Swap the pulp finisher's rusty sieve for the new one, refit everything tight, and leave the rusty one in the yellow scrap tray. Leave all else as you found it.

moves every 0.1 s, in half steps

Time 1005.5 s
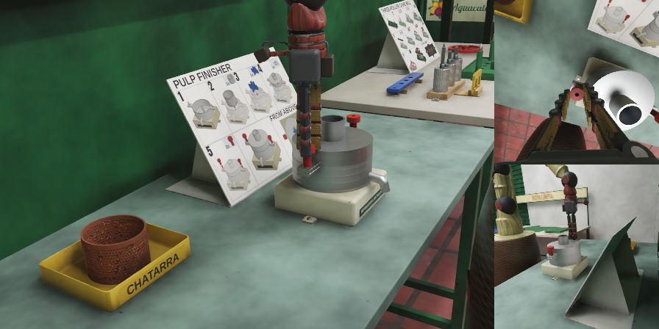C521 R525584488500600500529500596027e592443449

hold
hold
R502494499500500500500
hold
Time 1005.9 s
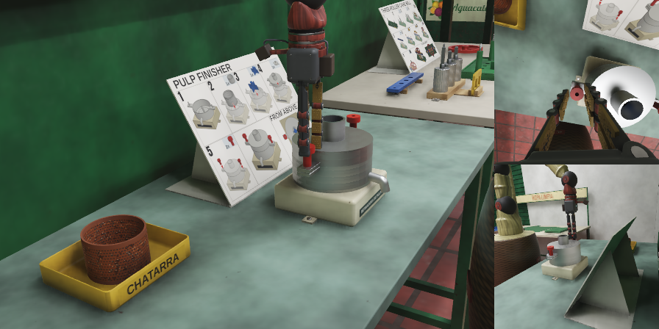C521 R525583488500600500533500594038e592443449

hold
hold
R502498499500494500500
R502498499500460500500
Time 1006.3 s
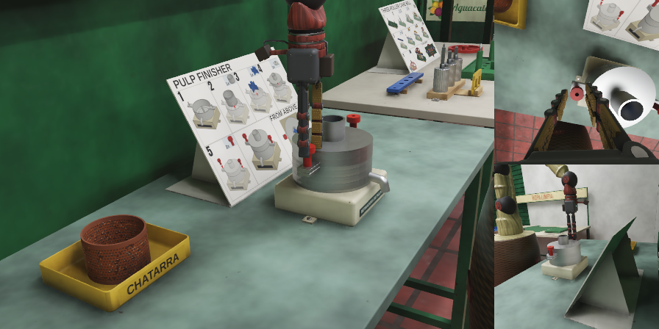C521 R525584488500600500529500596039e592443449

R502498499500424500500
R502498499500398500500
R503496501500388500500
R504496501500384500500
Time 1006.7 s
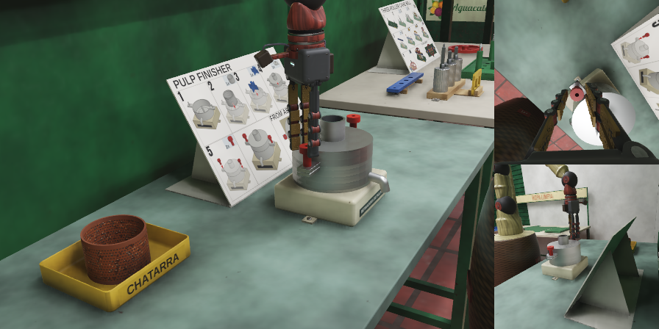C521 R525584488500600500458500591039e592443449

R504496499500384500500
R502498499500384500500
R502498499500384500500
R502498499500384500500
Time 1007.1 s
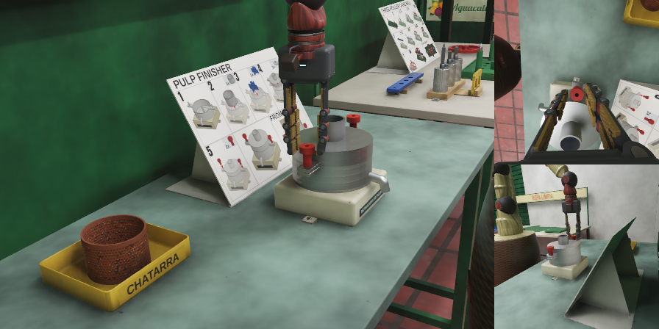C521 R525584488500600500408500540039e592443449

R502496499500384500500
R502496499500384500500
R502496499500382500500
R502498499500382500500
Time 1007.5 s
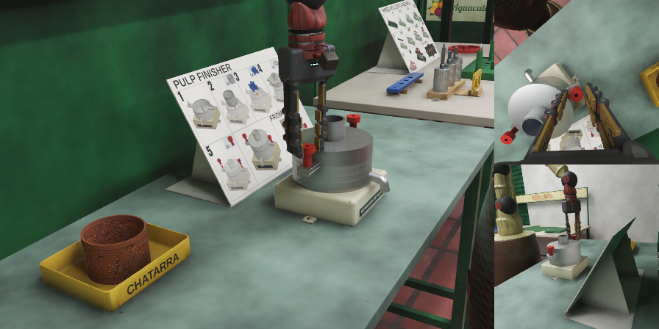C521 R525584487500600500413500450039e592443449

R503498501500384500500
R503498501502384499500
R502496499502384499500
R502496499500384500500
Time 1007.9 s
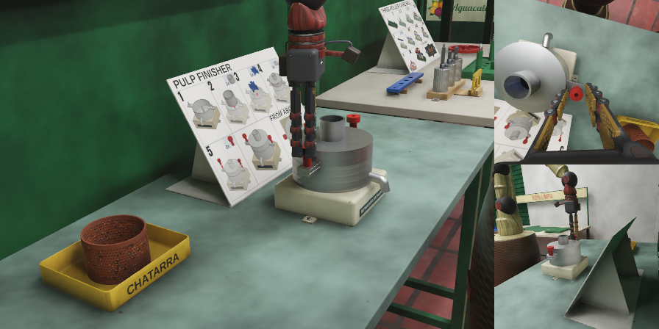C521 R525584488500600500478500402039e592443449

R502496499500384500500
R502498499500384500500
R502498499500384500500
R502498499500384500500
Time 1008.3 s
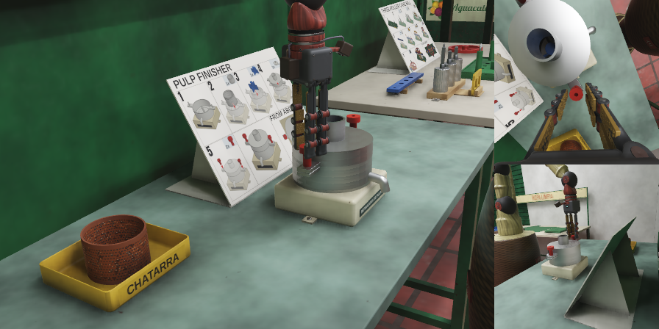C521 R525584488500600500548500412039e592443449

R502496499500382500500
R504496499502382499500
R502496499502386499481
R502498499500394500500
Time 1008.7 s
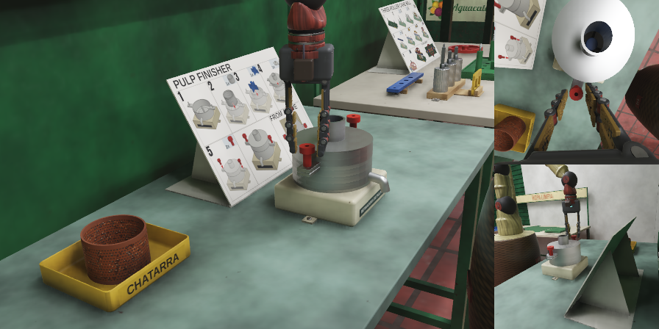C521 R525584488500600500599500486039e592443448

R503498501500410500500
R503498501500446500500
R502496499500478500500
hold
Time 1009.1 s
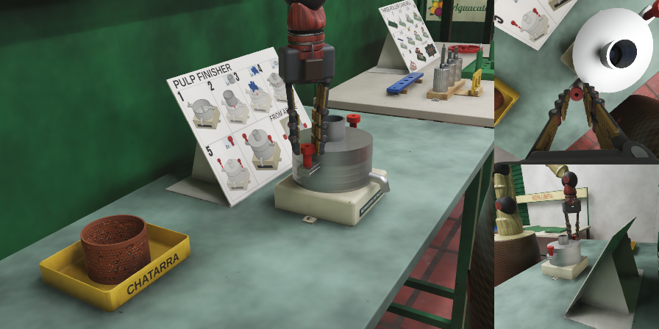C521 R525584488500600500598500519028e591443449

hold
hold
R504496499500502500490
hold
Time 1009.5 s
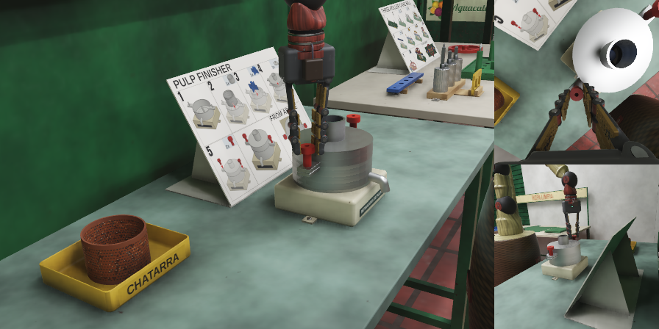C521 R525584488500600500598500519027e592443449

hold
R504496499500532500500
R504496499500568500500
R504496499500596500500
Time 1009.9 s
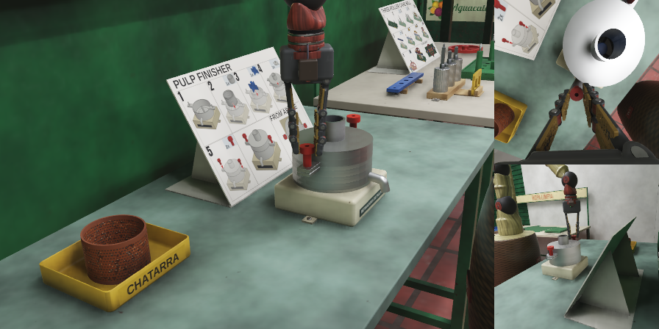C521 R525584488500600500600500497027e592443449

R504496499500608500500
R504496499500616500500
R504496499501618502500
R504496499501618502500
